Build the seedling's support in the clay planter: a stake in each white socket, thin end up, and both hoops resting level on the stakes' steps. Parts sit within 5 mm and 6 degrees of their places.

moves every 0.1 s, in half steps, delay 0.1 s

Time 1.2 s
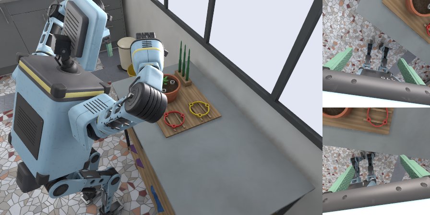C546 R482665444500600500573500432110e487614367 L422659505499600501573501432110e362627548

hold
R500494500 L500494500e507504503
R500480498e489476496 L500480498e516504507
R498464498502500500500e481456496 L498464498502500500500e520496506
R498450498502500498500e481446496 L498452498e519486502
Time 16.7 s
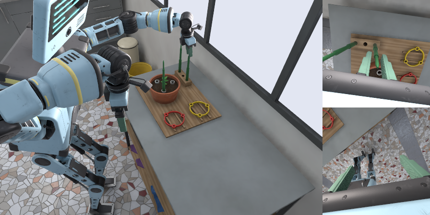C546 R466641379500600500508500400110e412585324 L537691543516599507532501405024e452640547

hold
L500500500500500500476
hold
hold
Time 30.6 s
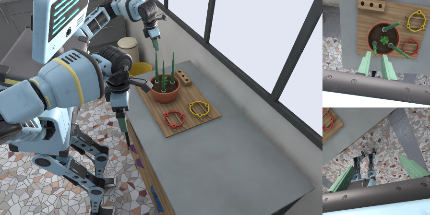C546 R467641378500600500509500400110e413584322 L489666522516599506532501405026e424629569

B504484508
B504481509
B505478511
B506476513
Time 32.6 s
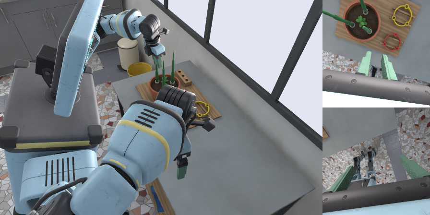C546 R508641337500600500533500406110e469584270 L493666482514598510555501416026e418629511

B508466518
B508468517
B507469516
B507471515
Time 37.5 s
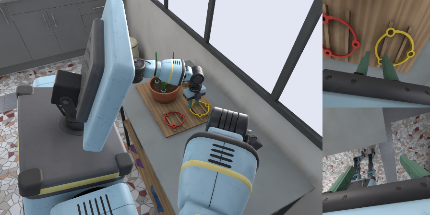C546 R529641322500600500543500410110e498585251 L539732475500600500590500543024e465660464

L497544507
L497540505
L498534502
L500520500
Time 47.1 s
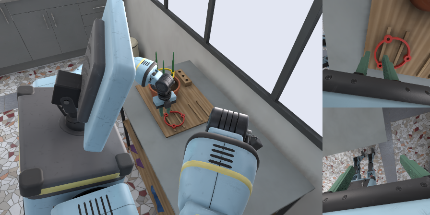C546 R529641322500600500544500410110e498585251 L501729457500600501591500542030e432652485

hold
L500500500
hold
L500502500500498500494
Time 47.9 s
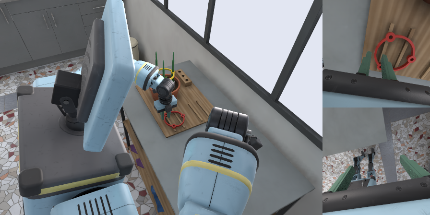C546 R529641323500600500543500410110e498585251 L501736456500600500590500543024e433656484

L502540500
L500532498
L500518500
hold
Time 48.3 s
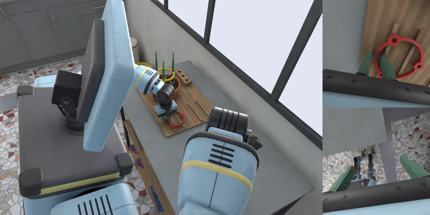C546 R529641323500600500543500410110e498585251 L501743456500600500590501543024e435659483

hold
L500500500500500498476
hold
L498500500500500500500
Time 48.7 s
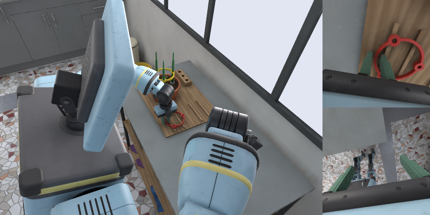C546 R529641322500600500543500410110e498585251 L501743456500600500590500543013e434659483

hold
L500500500
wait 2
L500480500e500484502
L500456500
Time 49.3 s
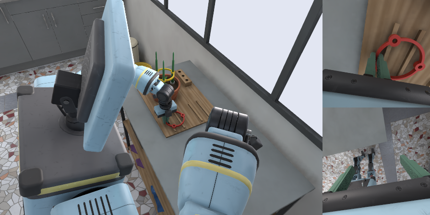C546 R529641323500600500543500410110e498585251 L501743456500600499590500543006e434658484

L499434506
L496420513
L496404519
L494396522e473454509
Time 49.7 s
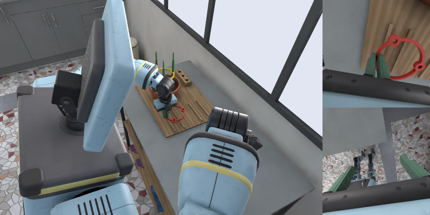C546 R529641323500600500543500410110e498585251 L501727458500600500590500543006e430651486

L492394522e477452507
L494394522e480458504
L494394524e482462501
L494392524e486464501
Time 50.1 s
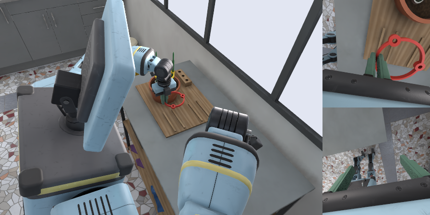C546 R529641322500600500543500410110e498584251 L499704463500600500590500543006e425641487

L494392524e491460498
L492396524
L494394530
L489406539
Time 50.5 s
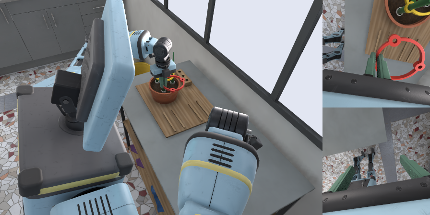C546 R529641323500600500543500410110e498584251 L498683468500600500590500543006e423635486

L486422562500502500500
L479444583
L474472599e474492503
L473494605
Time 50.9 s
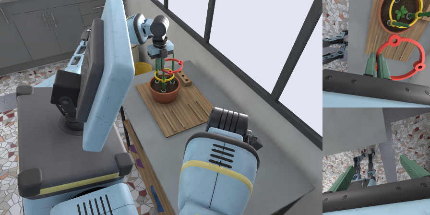C546 R529641322500600500544500410110e498584251 L494666483500600499591500542006e419631486

L475504603
L477504594
L483504572
L489502549
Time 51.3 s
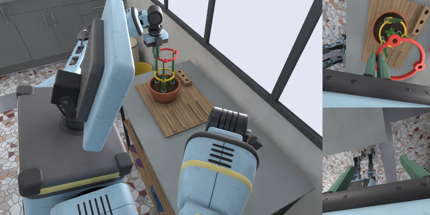C546 R529641323500600500543500410110e498584251 L489666504500600499590500543006e417632487

L494502524
hold
hold
hold
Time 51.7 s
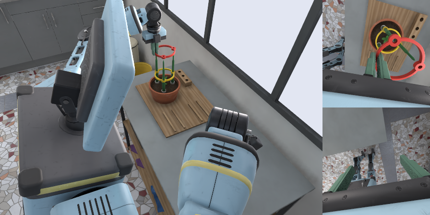C546 R529641323500600500543500410110e498584251 L488666509500600500591500542006e417632487

L500512502
L499524504
L498530502
L500530500
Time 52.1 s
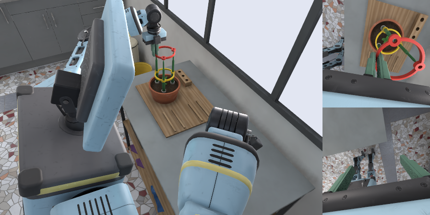C546 R529641323500600500543500410110e498584251 L488669509500600500591500542006e416634487

L500536500
L500542500
L500546502e490512502
L500542502e492506502
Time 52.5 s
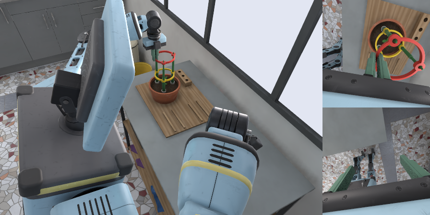C546 R529641323500600500543500410110e498585251 L488678509500600500591500542006e414637488

L500532500
L500520500
L500510500
hold
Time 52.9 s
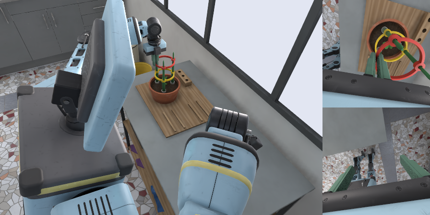C546 R529641322500600500544500410110e498585251 L488684509500600500591500542006e414638488

hold
L498500500500500500516
hold
L500500500
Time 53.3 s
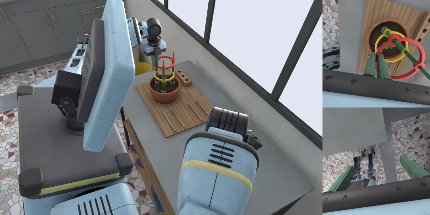C546 R529641323500600500543500410110e498585251 L487684509500600500591500542020e413638488

hold
hold
hold
L498482500
L493460497
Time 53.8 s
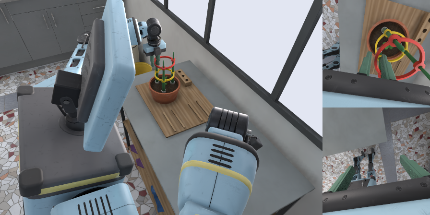C546 R529641323500600500543500410110e498585251 L487684509500600500591500542022e414638488

L473444485
L449438469500502500540
L443442448500502500540
L449452428500500500540
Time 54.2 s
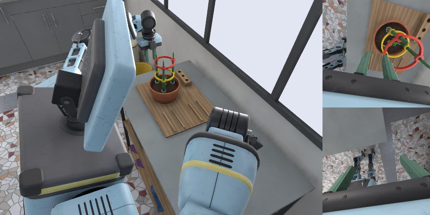C546 R529641323500600500544500410110e498585251 L479670503500600500591500542044e405636488

L461464416500500502527
L473472416
L481480432
L487488454
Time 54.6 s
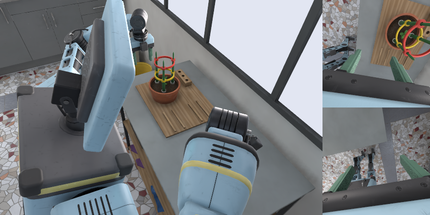C546 R529641322500600500543500410110e498585251 L472664486500600501591500542071e400636488

L493494477e498494498
L498498492498500500500e500494498
Le500496498
hold
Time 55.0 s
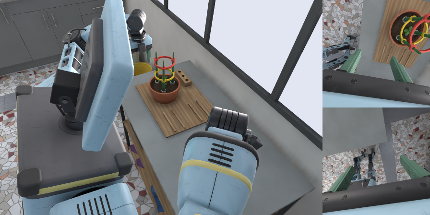C546 R529641323500600500543500410110e498584251 L471663483500600500591500542071e399635487

hold
hold
hold
hold
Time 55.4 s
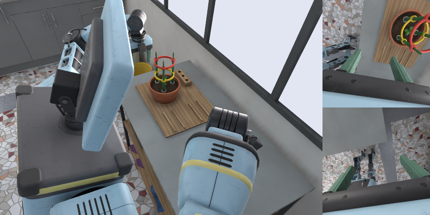C546 R529641323500600500544500410110e498584251 L472663483500600500591500542071e399635487

hold
hold
hold
hold
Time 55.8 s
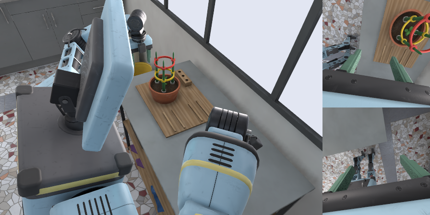C546 R529641323500600500543500410110e498584251 L472663483500600500591500542071e399635487

done
